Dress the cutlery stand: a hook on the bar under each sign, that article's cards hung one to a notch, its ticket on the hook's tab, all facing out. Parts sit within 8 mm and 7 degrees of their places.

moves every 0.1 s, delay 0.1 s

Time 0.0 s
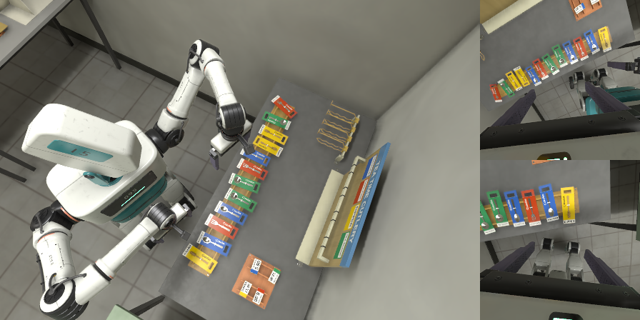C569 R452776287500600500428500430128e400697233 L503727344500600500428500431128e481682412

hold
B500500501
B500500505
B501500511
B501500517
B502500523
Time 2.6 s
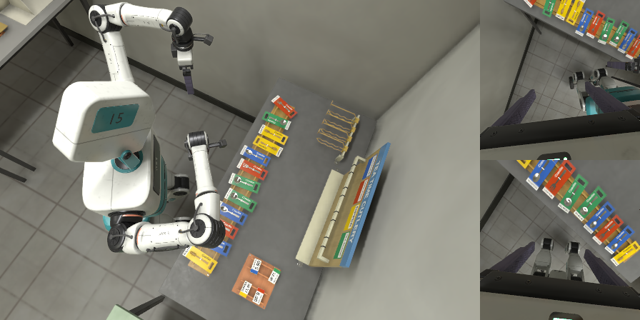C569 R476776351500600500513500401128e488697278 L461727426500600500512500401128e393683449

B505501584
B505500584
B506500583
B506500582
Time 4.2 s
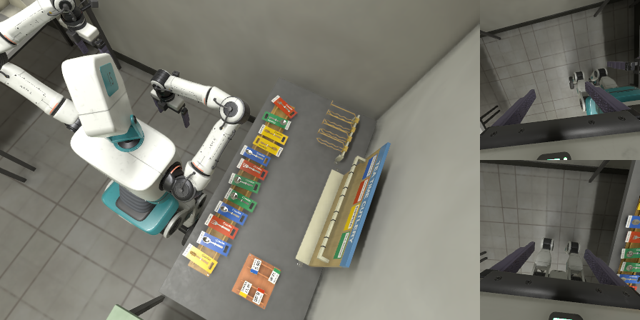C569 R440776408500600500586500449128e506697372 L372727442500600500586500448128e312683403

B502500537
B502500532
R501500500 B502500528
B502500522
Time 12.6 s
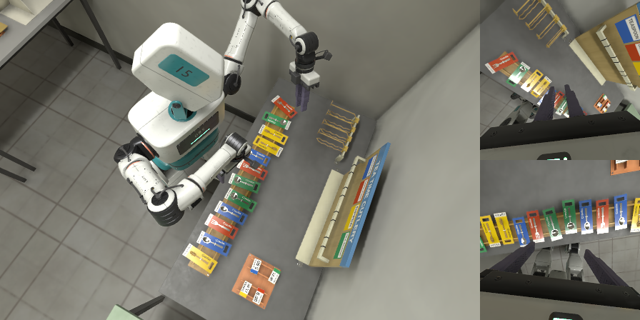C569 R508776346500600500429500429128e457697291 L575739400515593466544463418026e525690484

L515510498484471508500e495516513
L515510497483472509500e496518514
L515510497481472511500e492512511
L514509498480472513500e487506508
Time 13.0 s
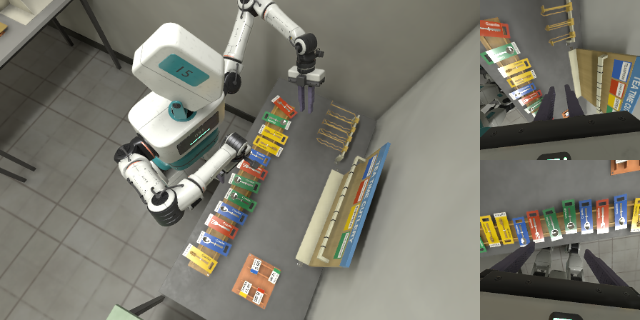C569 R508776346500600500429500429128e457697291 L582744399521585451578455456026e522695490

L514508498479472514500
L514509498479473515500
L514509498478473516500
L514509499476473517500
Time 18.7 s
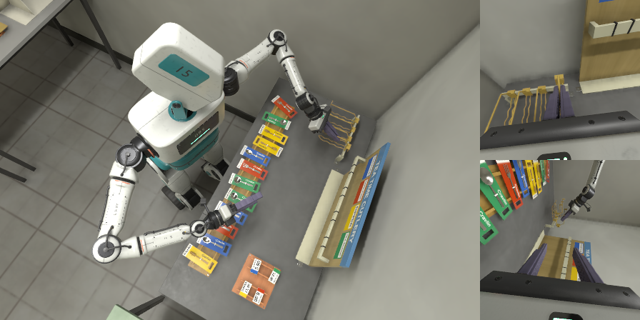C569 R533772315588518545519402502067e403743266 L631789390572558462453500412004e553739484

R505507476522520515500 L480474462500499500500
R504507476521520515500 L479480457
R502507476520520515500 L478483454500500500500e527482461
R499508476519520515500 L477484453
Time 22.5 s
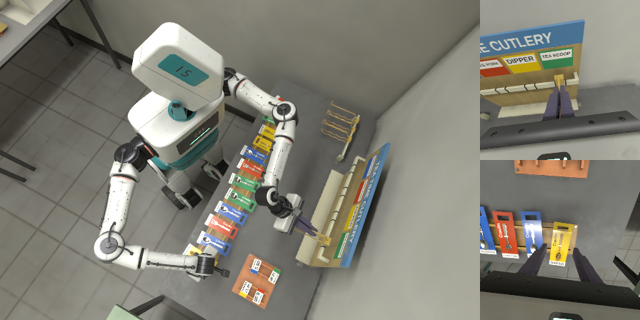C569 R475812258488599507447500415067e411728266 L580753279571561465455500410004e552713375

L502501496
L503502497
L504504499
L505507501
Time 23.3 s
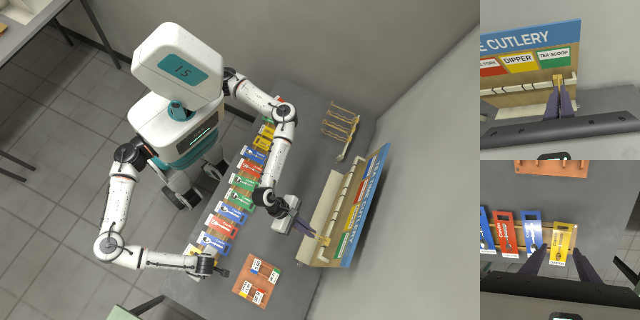C569 R475812258489599507447500415067e411728266 L578755278572558463455499411004e552714375

L508518502
L509517501
L511514501502500502500
L512512501
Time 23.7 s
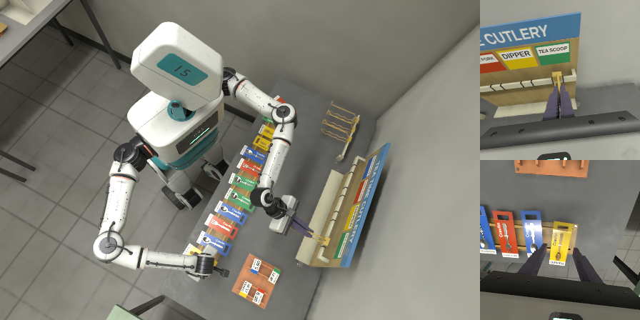C569 R475812258489599507447500415067e411728266 L577758278572559463455499411004e552716374

hold
hold
L513507501
L512504501
L512497501e501495503
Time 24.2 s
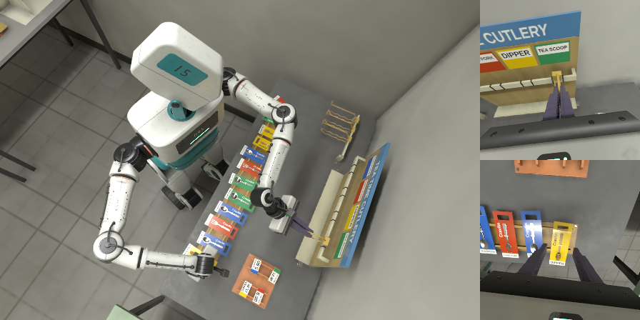C569 R475812258489599507447500415067e411728266 L577758278571559463455499411004e552716374

L510490501
L505487503
L498488504
L493491504
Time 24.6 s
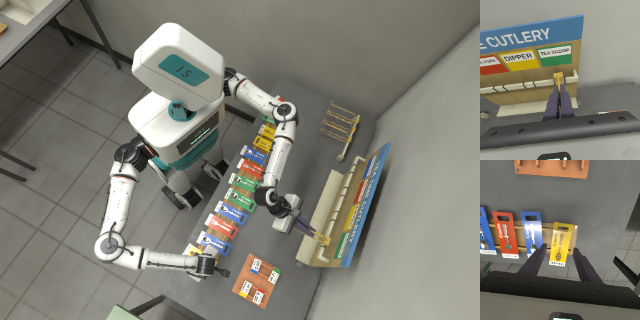C569 R475812258488599507447500415067e411728266 L579755279570562464455500411004e552713375

L492495503
hold
hold
hold
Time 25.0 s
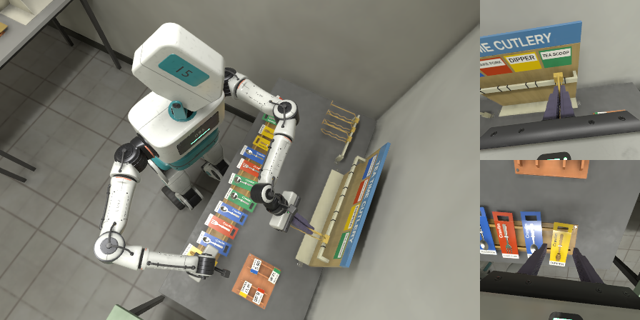C569 R475812258488599507447500415067e411728266 L576752280571560464455500411004e552712376

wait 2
L505503498500500504500
L510506496499501508500
L511505496499501506500
L507503497
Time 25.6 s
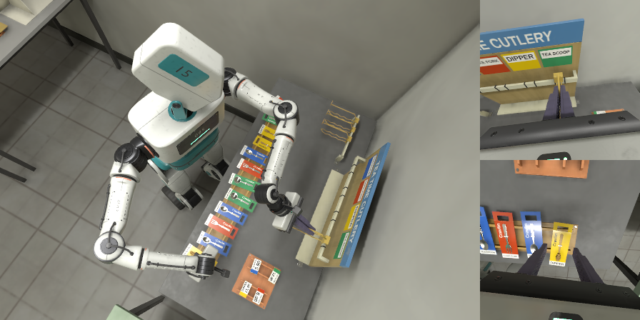C569 R475812258488599507447500415067e411728266 L578753279567564463454497411004e553713377

L503500497
L502500496
L502500496
L502501496
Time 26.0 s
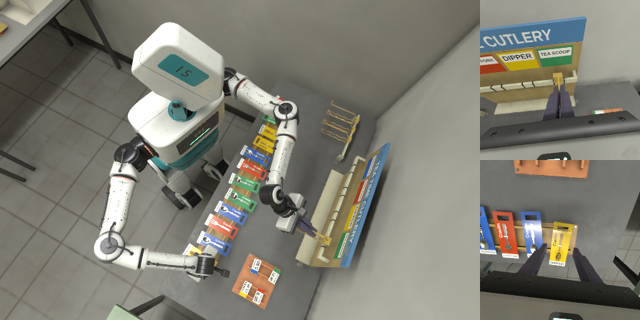C569 R475812258488599507447500415067e411728266 L579754278566566463455496411004e553714376

L503503497
L504505500
L504508501
L504511502
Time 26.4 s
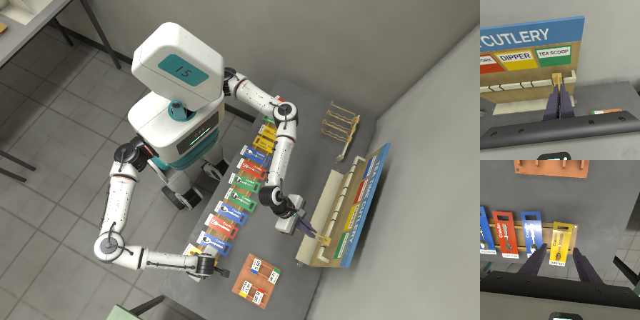C569 R475812258488599507447500415067e411728266 L579755278566566463454496411004e553714375

L505514502
L505517502
L506518502e502503501
L508518501
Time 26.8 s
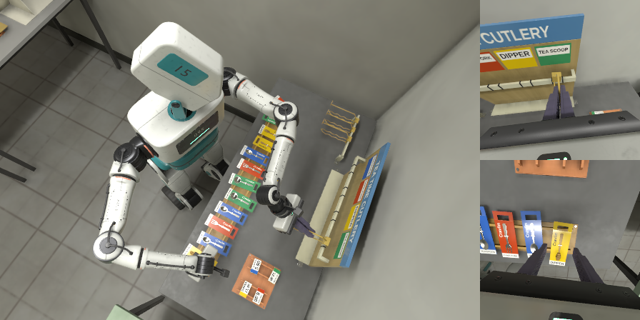C569 R475812258489599507447500415067e411728266 L578756278567564462454495411004e554715376

hold
hold
L511511501
hold
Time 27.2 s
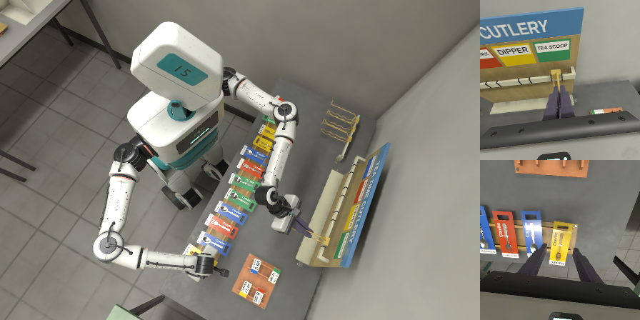C569 R475812258489599507447500415067e411728266 L577758278567564462454495411004e553715376

hold
L512507501
L512503501
L511496501
L509490501
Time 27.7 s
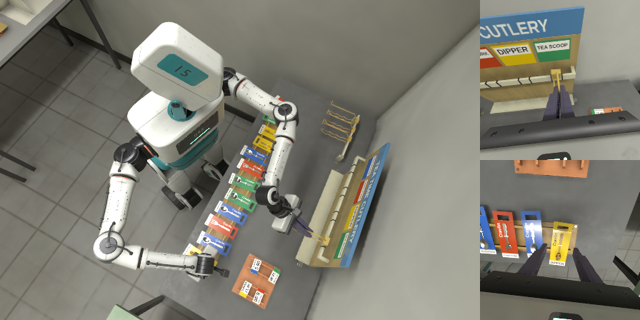C569 R475812258489599507447500415067e411728266 L577758278566565462454495411004e553715376

L504487503
L497487504
L493491504
L493495503
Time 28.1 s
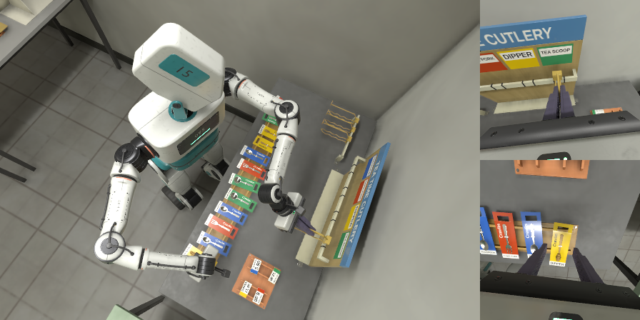C569 R475812258488599508447500415067e411728266 L578754280566565463454496411004e554713377

L496499502
hold
hold
hold
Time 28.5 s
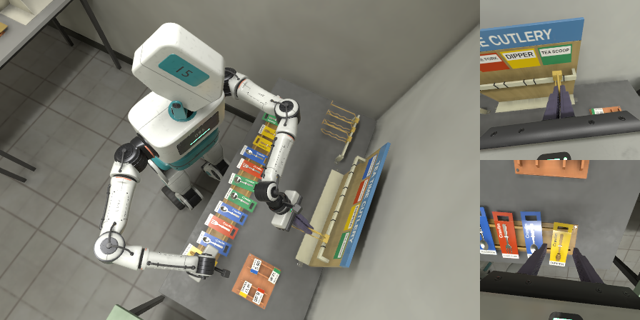C569 R475812258488599507447500415067e411728266 L576753281566565463454496411004e553712377

hold
L505503497499501505500
L510506495498501509500
L511505496
L507502497
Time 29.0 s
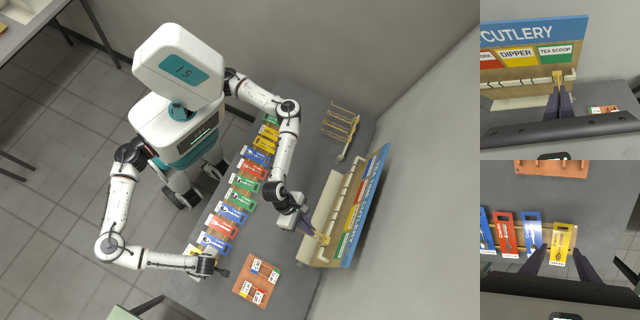C569 R475812258488599507447500415067e411728266 L579754279560570462454491412004e555714378

L503500497
L502500496
L502500496
L502501496
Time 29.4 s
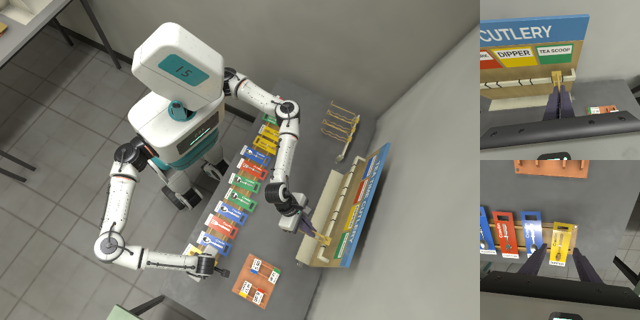C569 R475812258488599507447500415067e411728266 L579755278560571462454491412004e554714377

L502503498
L503505500
L504508501
L504511501500500500500
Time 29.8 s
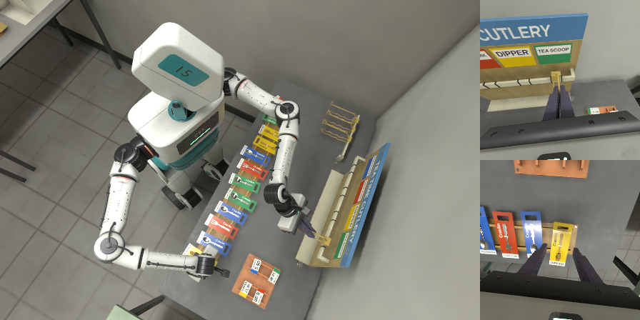C569 R475812258488599507447500415067e411728266 L578755278560570461454490412004e554715377

L504514502
L505517502
L506518502e502504500
L508517501
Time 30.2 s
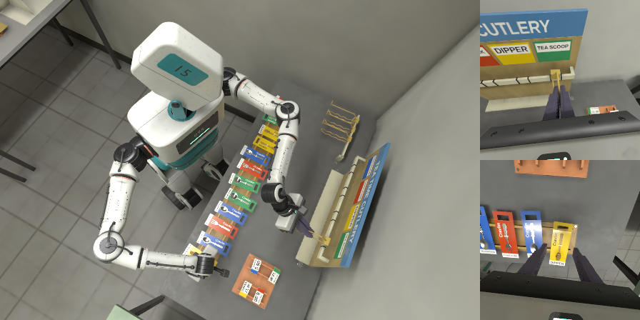C569 R475812258489599507447500415067e411728266 L577758278561569460454490412004e555716377

hold
hold
L511510501
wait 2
L511508501
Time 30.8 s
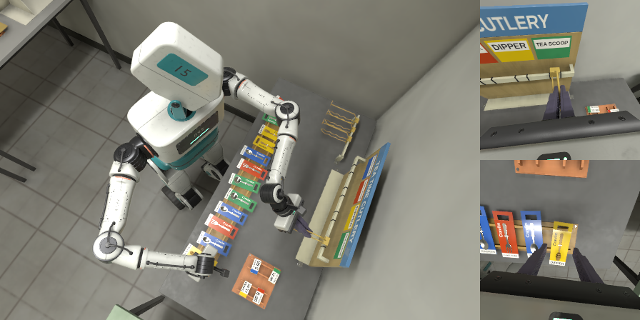C569 R475812258489599507447500415067e411728266 L576759278560569460454490412004e555716377

L510505501501500502500
L508501502501500504500
L505496503501500504500
L503492503500499504500
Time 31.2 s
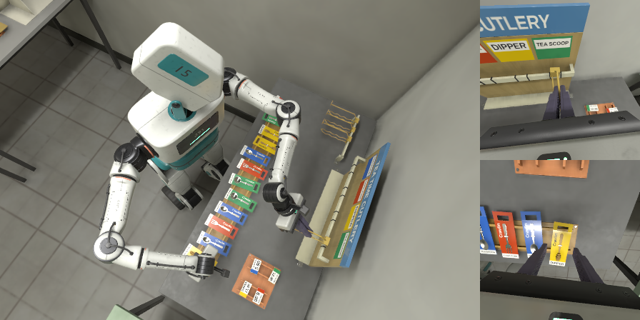C569 R475812258488599507447500415067e411728266 L577758278557572460453489412004e556716378

L499489502499499503500
L497490501499500502500
L497494500
hold
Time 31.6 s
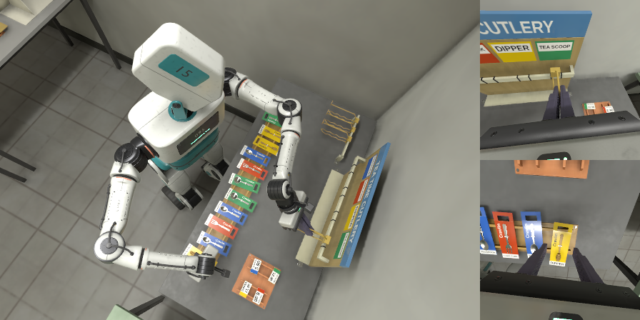C569 R475812258488599507447500415067e411728266 L577755279554574460454486412004e556714379

hold
hold
L500501500500500502500
L501502499499501504500
L502503499499501504500
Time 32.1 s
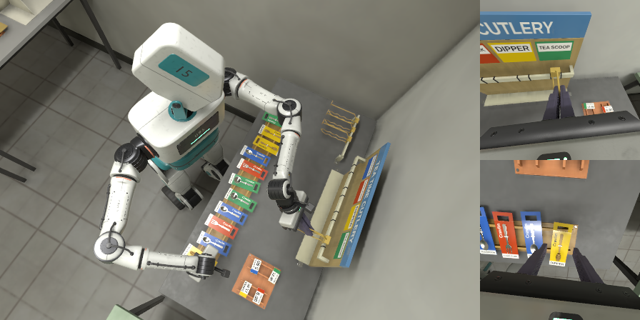C569 R475812258488599507447500415067e411728266 L576754279553575460455485412004e556714379

L502502499499501503500
L502501498499500502500
L503501498
L503501499
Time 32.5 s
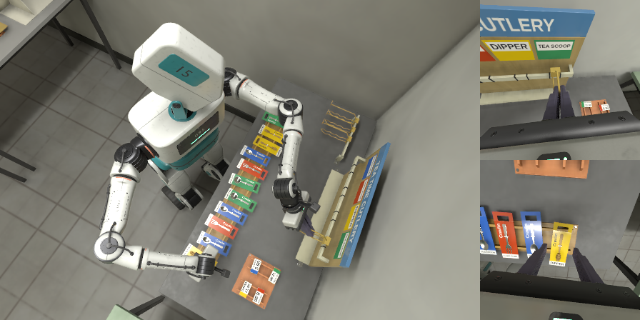C569 R475812258488599507447500415067e411728266 L577755279549577458455482413004e557715380

L502500499
hold
hold
hold
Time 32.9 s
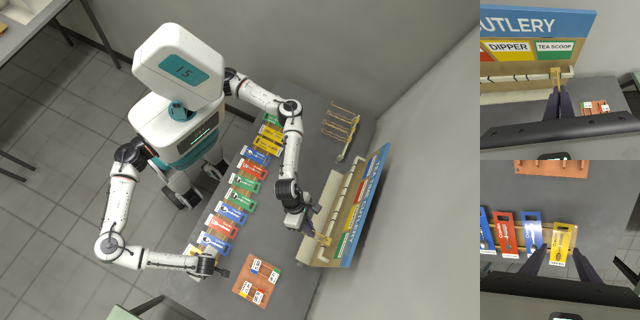C569 R475812258488599507447500415067e411728266 L578756278549577459455482413004e557716379

L501501500
L501502500
L501504500
L501505499
L501506499
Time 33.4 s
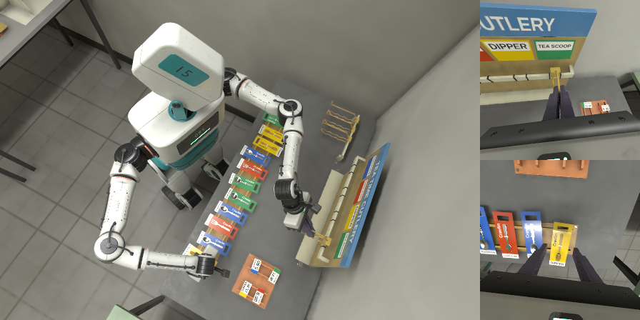C569 R475812258488599507447500415067e411728266 L578756278549577458455482413004e557716379

L501508500
L501510500
L501510500
L501508500
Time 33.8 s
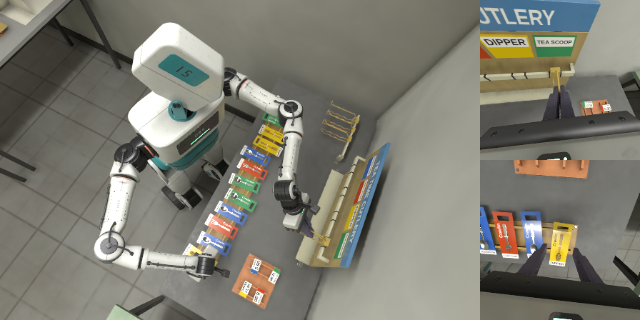C569 R475812258488599507447500415067e411728266 L578760278549577458455482413004e558718380

L501506500e500498500
Le500498501
L500501500
hold
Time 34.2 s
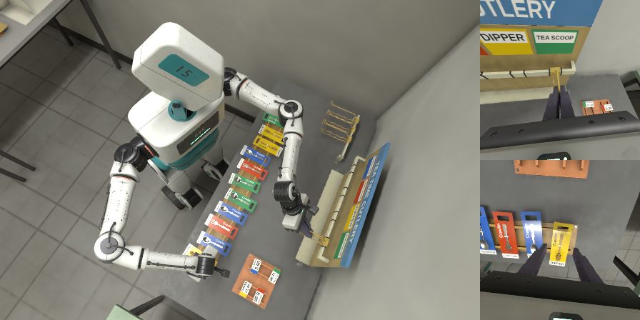C569 R475812258488599507447500415067e411728266 L578762278549577458455482413004e558718380

hold
L501501499500500500522
hold
hold
hold
